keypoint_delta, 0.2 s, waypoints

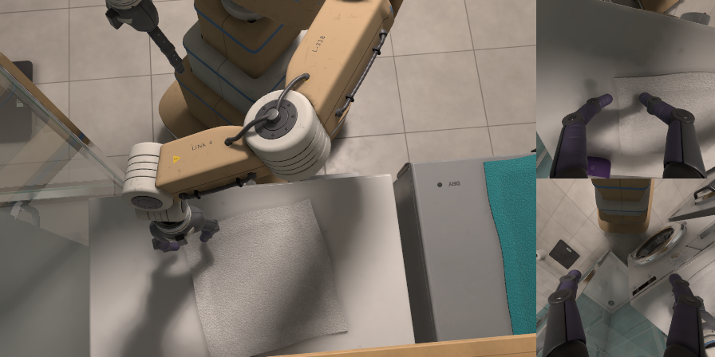R -204 867 450, 0 100 0, 76 0 -65, 126, tips 0 -74 146, 0 74 147. L -146 1051 135, 4 99 -14, 96 0 29, 39, tips 0 28 146, 0 -27 147. Camera 1935, 0 97 24, 100 0 0

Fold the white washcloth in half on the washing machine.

R500500500501500500501500500 L503504501503500502495499499t500500500i500500500
